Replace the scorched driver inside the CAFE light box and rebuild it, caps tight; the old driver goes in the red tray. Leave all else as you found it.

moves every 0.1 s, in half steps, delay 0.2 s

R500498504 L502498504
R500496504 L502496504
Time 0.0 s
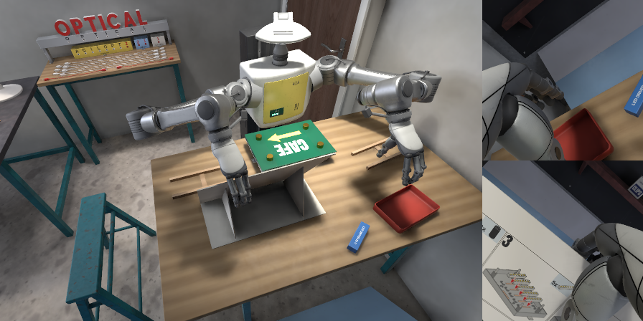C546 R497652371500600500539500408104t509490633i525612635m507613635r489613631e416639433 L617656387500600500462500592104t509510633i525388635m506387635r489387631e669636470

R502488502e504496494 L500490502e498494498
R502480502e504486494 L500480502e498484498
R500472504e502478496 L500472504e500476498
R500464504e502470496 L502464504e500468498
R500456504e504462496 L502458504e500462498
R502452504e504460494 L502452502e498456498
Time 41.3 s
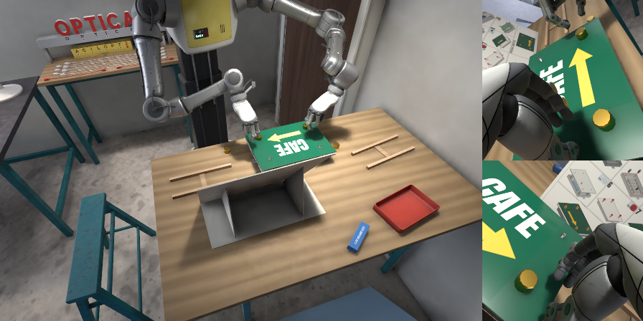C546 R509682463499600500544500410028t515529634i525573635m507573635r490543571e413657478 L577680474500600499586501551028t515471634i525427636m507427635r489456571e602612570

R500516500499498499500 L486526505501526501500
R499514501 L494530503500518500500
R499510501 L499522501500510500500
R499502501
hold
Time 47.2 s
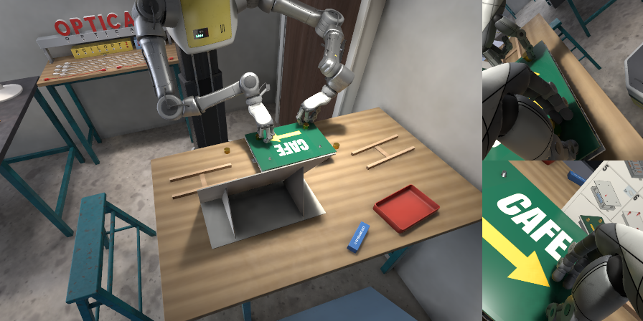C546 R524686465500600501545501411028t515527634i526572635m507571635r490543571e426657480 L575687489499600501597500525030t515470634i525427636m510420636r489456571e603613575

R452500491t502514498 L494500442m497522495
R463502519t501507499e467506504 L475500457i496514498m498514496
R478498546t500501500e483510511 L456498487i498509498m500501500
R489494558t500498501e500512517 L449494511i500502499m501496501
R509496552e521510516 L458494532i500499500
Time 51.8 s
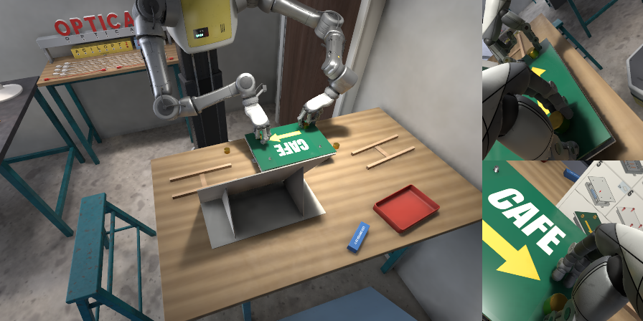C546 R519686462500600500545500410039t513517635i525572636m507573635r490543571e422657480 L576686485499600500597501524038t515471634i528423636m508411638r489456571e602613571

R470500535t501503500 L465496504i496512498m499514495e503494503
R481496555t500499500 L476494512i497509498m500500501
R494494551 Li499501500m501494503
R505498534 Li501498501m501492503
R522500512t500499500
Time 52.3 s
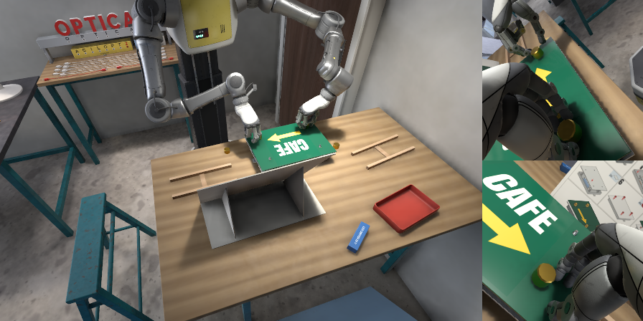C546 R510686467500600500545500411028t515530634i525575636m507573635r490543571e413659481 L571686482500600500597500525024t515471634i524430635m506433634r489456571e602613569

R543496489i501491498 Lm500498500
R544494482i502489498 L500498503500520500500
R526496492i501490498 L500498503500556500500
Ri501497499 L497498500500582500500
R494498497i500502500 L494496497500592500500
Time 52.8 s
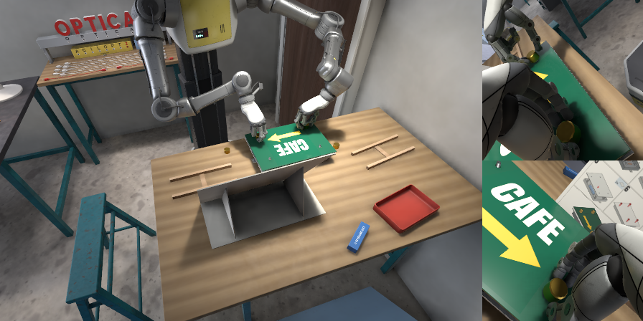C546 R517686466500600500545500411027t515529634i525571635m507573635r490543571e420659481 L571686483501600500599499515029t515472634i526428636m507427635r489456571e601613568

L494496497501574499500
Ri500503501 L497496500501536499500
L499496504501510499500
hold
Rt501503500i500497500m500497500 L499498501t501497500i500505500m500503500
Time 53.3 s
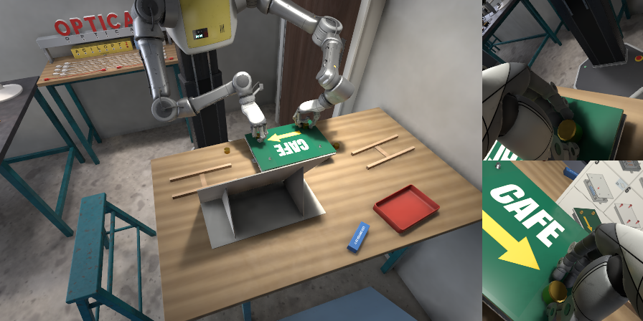C546 R517686466500600500545500411028t515528634i526573635m507573635r490543571e420658481 L571686482500600500591500459029t515472634i526428636m507427635r489456571e595613552

Rt501505500i500495500m500496500 Lt501495500i500506500m500505500
Ri500495500m500496500 Li500506500
Rt500499500i500495500m500496500 Lt500501500i500502499m500505500
Rt500503499i500499500m500499500 Lt500497499i499504499m500501499
Rt501511497i499496498m500497498r499500499 Lt501488497i498507498m500504498r500500498
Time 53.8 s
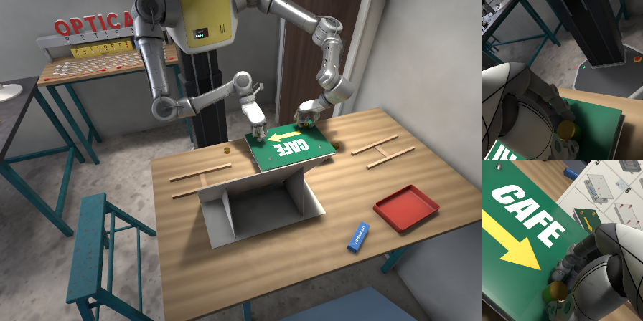C546 R517686466500600500545500411022t515530635i526568635m507569635r490543571e420658481 L571686482500600500591500459022t515469634i526432636m506431635r489456571e595613552

Rt502517496i499494498m500495498r500500497 Lt502480494i498511497m500507497r500500497
Rt501510498i499497499m500498499 Lt502479493i498512496m500508497r500500497
R499498501500488500500t501511497i499496499m500498499r500500497e492490483 L496498501500484500500t502479493i498513496r500500497
R500498500500470500500t501513496i499495498m500497498r500500497 L497498503500456500500t502480494r500500497e515498530
R499498499499450499500t501515495i499494498m499496498r500500497 L497498503500430500500t501483495i498511497m500506498r500500497
R497496500499434499500t501517495i499493498m499495499r500500497 L497498503499408499500t501480494r500500497
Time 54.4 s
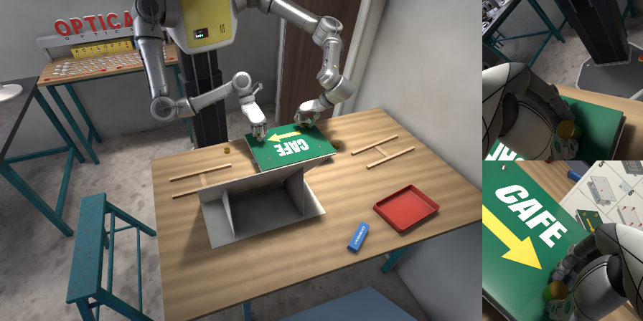C546 R517686466499600500551500414019t515532634i525568635m507566634r489543568e419658480 L571686482500600500594500467018t516467634i526433636m507434634r489456567e596613552

R497496500501426499500t501520494i499492498m500495498r500501497 L497498503497394500500t502479493i498512496m499506497r500499497
R499496499501424499500t501520494i499491497m500494498r500501497e456438437 L499498501499392501500t502479493r500499497
R499496499501424499500t501519494r500501497 L499498501499392501500t502479493r500499497
R497496500501426499500t501519494r500501498 L497500503497394500500t502479493m500506498r500499498e503526583
R497496500501426499500t501519494 L494498503497396500500t501479493e482564579
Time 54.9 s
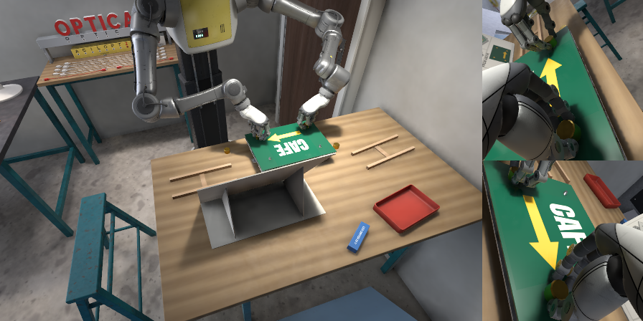C546 R517686466499600499591500459018t516533634i526568635m507566634r489544563e408647467 L571686482501600501585499552018t516468634i526433636m506434634r489455562e603613573

R499496501501426499500t501518494i498490497r500502499 L494498503497396500500t501479493r500498499
R497496500503426500500t501518494 L493498501496396499500t501479493
R497496500503424500500t501518494 L493498501496392499500t501479493
R497496500503426500500t500518494 L494498500499392499500t501479493
R497498500501426501500t500518494e556438474 L493498498499392499500t501479493
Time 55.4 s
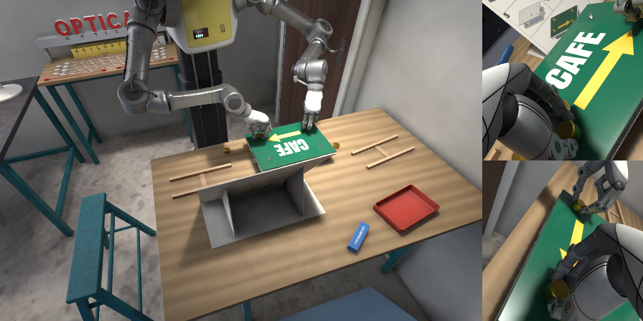C546 R517686466500600499597501526017t516533634i526568635m506566634r489547560e406626452 L572686482500600501507499600018t516468634i526434636m506435634r489453560e597629592

R497498500500424500500t500518494m500493497 L493498498500390497500t501479493m500505498
R496496501501424501500t500517495 L493498498500390497500t501479493
R496498501501424501500t500517495 L494498497500390497500t501479493
R496498501501422501500t500517495 L496498499500390497500t501479493
R496498501501428501500t500517495 L494496497500398497500t501479493e391542402
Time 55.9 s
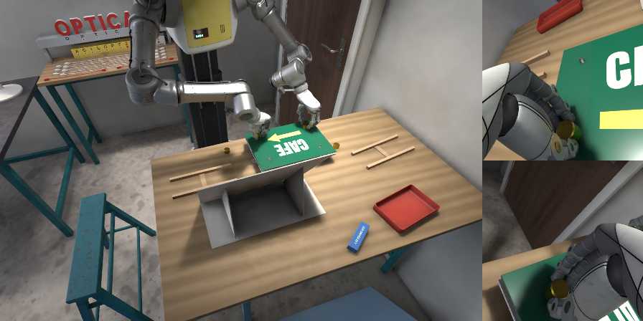C546 R518686466500600499557500582017t516534633i526568635m506567634r489547560e420611446 L571686483499600500420499559018t516468634i526434636m506435634r489453560e575655584

R496498501501442501500t500517495 L496494493500418497500t501479493e343550407
R496496501499456501500t499517494 L496496496503436497500t501479493e322542414
R494492500499474501500t499518494 L493496501503460497500t501478493i499510497e377518439
R494488500t499518494 L493490501t501477493e444502468
Rt499517494 Lt500479494i498512496
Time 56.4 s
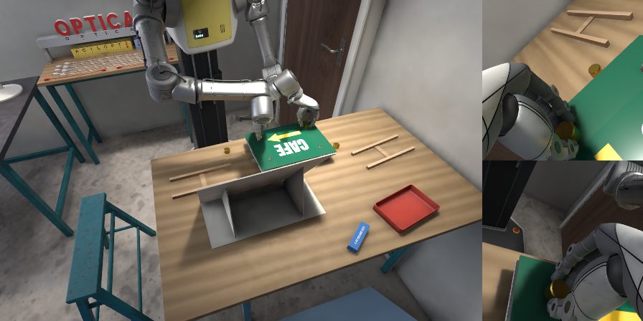C546 R518686466501600500507500600018t516533634i526568635m506566634r489547560e436610448 L571686482499600499401499488018t516468634i526434636m506434634r489453560e540668562

Rt499515495i498491497m500494498 L497492500501500499500t500483495i497512496
Rt498511497i499493498m500496499 Lt499487496i498510497m500504499
Rt498511497 Lt499486496
Rt498511497m500496498 Lt499486496
Rt498512497 Lt499486496m500504498
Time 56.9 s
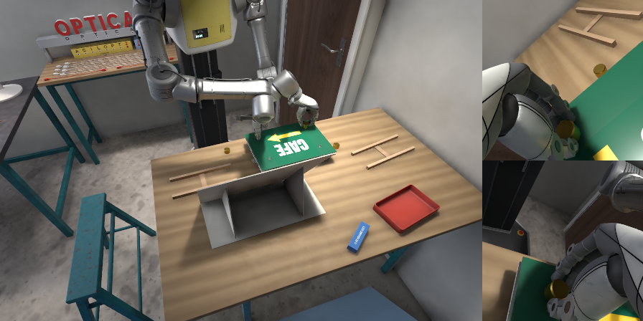C546 R517685466500600500506500600018t516533634i526568635m507567634r489547560e437610448 L571684482500600500401500485018t516467634i526433636m506433635r489453560e533669558

R500496503t498512497 L499496504t499486496
R500496506t498512497 L500496506t499486496
R500496506t498512497 Lt499486496
Rt498512497 Lt499486496
Rt498512497 Lt499486496
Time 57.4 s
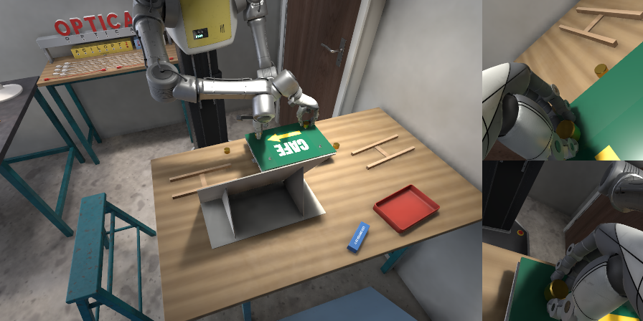C546 R517684466500600500506500600018t516533634i526568635m507567634r489547560e437609448 L571684483500600500401500485018t516467634i527433636m506433635r489453560e533669558

Rt498512497 Lt499486496
R499494501500502500500t498512497 L500496503t499486496
R499486501500508500500t498512496 L500490503500504500500t499486496
R497480503500516500500t498512496 L503484503500508500500t499486496
R493482504500526500500t497512496 L503482503500510500500t499486496
R489488503500532500500t497513496i498492497 L503482503499510499500t500484495i497511496m500505498
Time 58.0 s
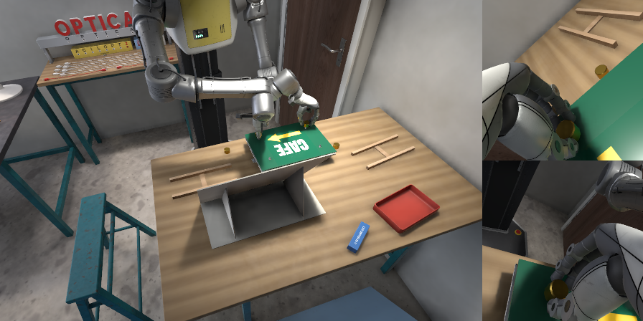C546 R517683466500600500510500600018t516533634i526568635m507567634r489547560e436609448 L571683483500600500401500487018t516467634i527433636m506433635r489453560e533669558

R484492501500536500500t498515495i498491497m500495498 L508488503499512499500t500482494i497512496m500506498
R484496501500536500500t498517495i498490497m500494498e452496491 L513494504500516500500t500480493i497513495
R484498501500536497500t498518494m500493497e455496491 L514498506500518500500t500480493
R484498501499538499500t498517494 L514496506500518500500t500480493
R484498501500538500500t498517494 L514498506500518500500t500480494
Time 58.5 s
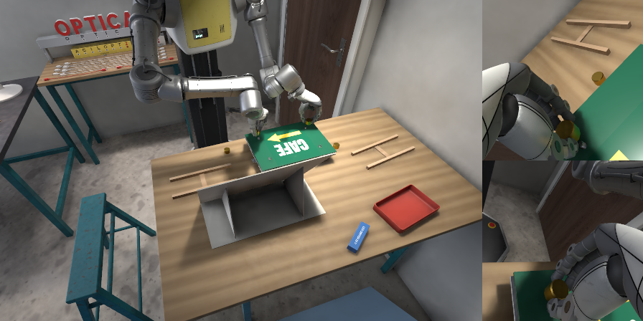C546 R515681466500600500540500592018t516533634i526568635m507567634r489547560e425608445 L574681483500600500400500499018t516467634i526433636m507433635r489453560e537669561

R483498503501536499500t498517494 L515498504500518500500t500480494
R483500503501536499500t498517495i499489497 L515498504500518500500t500480494
R484498501500536500500t497517495 L515496504499518499500t500480493
R486498503500538500500t497517495 L517496506499520499500t500480493
R486498503500538500500t497517495 L515498507500520500500t500480493
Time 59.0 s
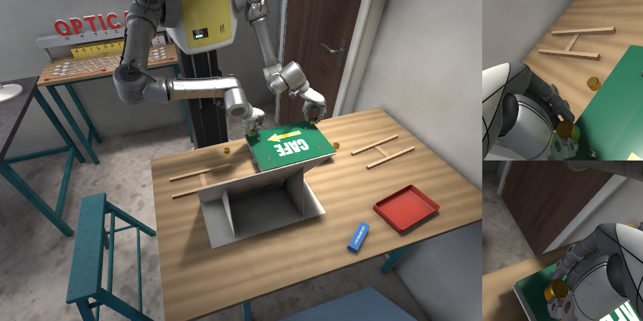C546 R511681466500600500568500573017t516534633i526568635m507566634r489547560e412607444 L578681484500600500401500516018t516467634i526433636m507433635r489453560e542669566

R486500503499536499500t497518494 L515498507500518500500t500480493m500507497
R484500504499536499500t497518494 L515498504499518501500t500481493
R483498503500538500500t497518494 L515498504499518501500t500481493
R484498501500538500500t497517494 L515496504500518500500t500480494
R484500501500536500500t497517494 L515496504499518499500t499480494i498513496m500506498
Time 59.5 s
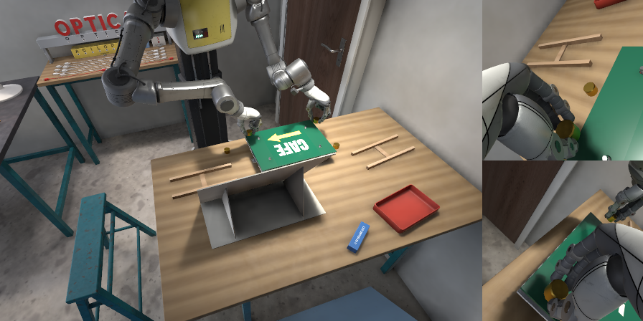C546 R507681466500600500589500545017t516533634i526568635m507566634r489547560e401610445 L583681485500600500406500533018t516467634i526433636m507433635r489453560e547669571

R484500504500536500500t497517495 L515498507499518499500t499480494
R484498504500538500500t497517495 L515500507500518500500t499480494
R486498503499538499500t497517495 L515498504500518500500t499480493
R486498503499536499500t497518495m499494498e481538524 L515496504499518501500t499480493
R486500503500536500500t497518495e484536524 L517496506499518501500t499480493
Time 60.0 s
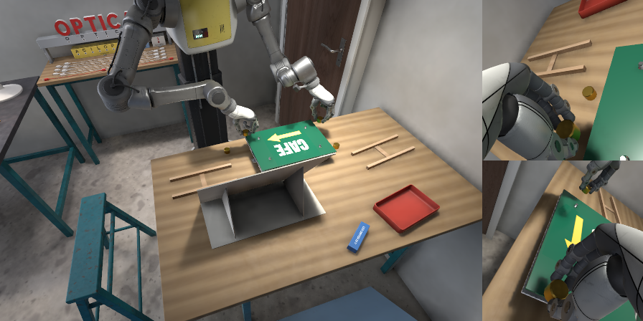C546 R503680466500600500599500512017t516533634i526568635m507566634r489547560e392620450 L587681486500600500413500548018t516467634i526433636m507433635r489453560e552668577

R486500503500538500500t497517494e488538525 L517498506500520500500t499481493
R486498503500538500500t497517494 L515498504499520499500t499481493
R486498503500536500500t497517494 L514498506499518499500t499481493
R484500501499536501500t497517494 L514498506500518500500t499481494
R486498503497536500500t497517494 L514500506500518500500t499481494
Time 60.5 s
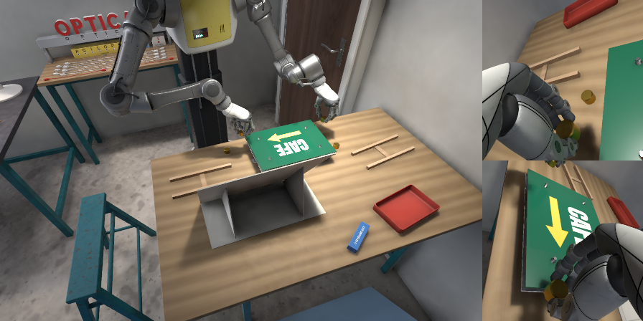C546 R499680466500600501597500477017t516533634i526568635m506566634r489547560e387631457 L591681487500600500423500563018t516467634i526433636m507433635r489453560e558666582

R486498503500536500500t497517494 L515502504500518500500t499481494
R484500501500538500500t497517494 L514502506499518501500t499481494
R484500501499538501500t497517494 L513506504499518501500t499481493
R484500504499536501500t497517495 L508522503500518500500t499480493
R487504504499536501500t497517495 L503538503500518500500t499480493
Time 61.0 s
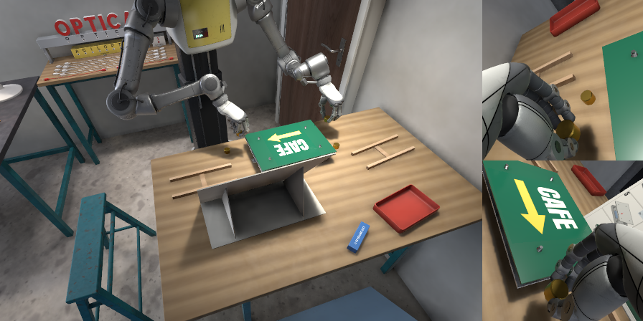C546 R496681466501600501584500445017t516534633i526568635m506566634r489547560e387641465 L595682488500600500434500575018t516467634i526433636m507433635r489453560e563664587

R491518503499536501500t496517495 L500544503499518499500t499481494e508496523
R496532501499536501500t496517494 L501542501499518499500t499481494
R497544503500536500500t496517494e522538534 L501538501500514500500t499481494
R499548501500536500500t496517494 L499532501499512501500t499481494
R499548501499536501500t496517495i497489496 L496530501499510501500t499481494
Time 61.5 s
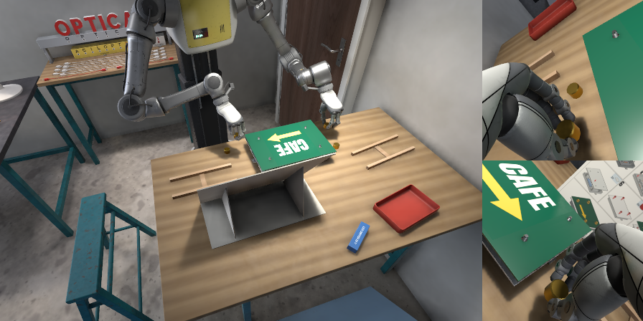C546 R493685466500600500560500420017t516533633i526568635m506566634r489547560e391651473 L597692488501600500448500585018t516467634i526433636m507433635r489453560e566662593

R497546503499536501500t496517495 L497528503499510499500t499481494
R497540503499530501500t496517495 L499522501t499481494
R499534501500524500500t496517494 L499514501500502500500t499481493
R499530501500514500500t496517494 L497512500t499480493
R499526501t497512496i499493497m500496498e503504506 L497512500t499486496i498509497m500505498
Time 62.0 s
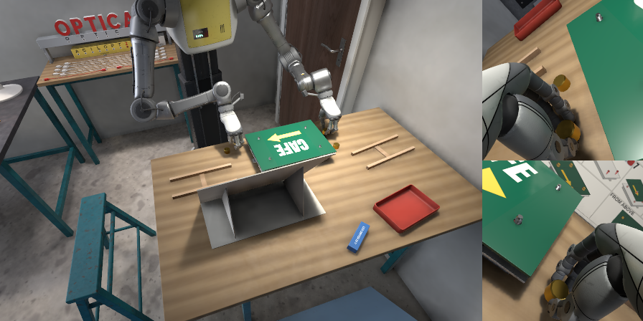C546 R493698466500600500533500406017t516533634i525568635m506566634r489547560e397660483 L597700488500600500455500589018t516467634i526433636m507433635r489453560e566663595

R499516501t499503499i500498499m500499499e499498499 Lt500496499i499503499m500501499
R497504500t500499500i500501500m500501500 Lt500501500i500499500m500499500
hold
Ri500501500m500501500 L499498501t500501500i500499500m500499500
Rt500499500i500501500m500501500 L499498501i500499500m500499500
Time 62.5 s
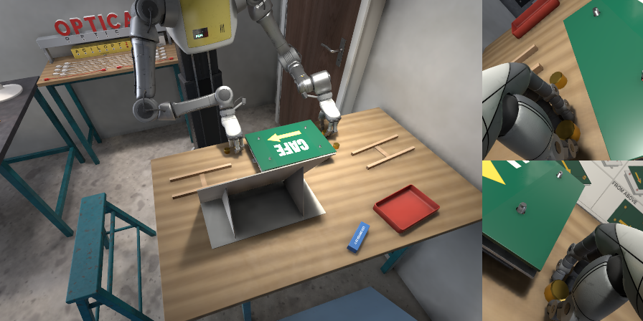C546 R493702466500600500529500404020t515531634i525569635m506567634r489547560e398662486 L597702488500600500455500589021t515469634i526432636m507432635r489453560e565663595

Rt500497500i500503500m500504500 Lt500503500i500497500m500496500
Rt499494500i500506500m500508500r500498503 Lt499507500i500492500m500492500r500502504
Rm500507501r500497507 Lm500493500r500501505
Rr500497507 Lt499503500i499496499r500501506
Rr500499506 Lr500501506
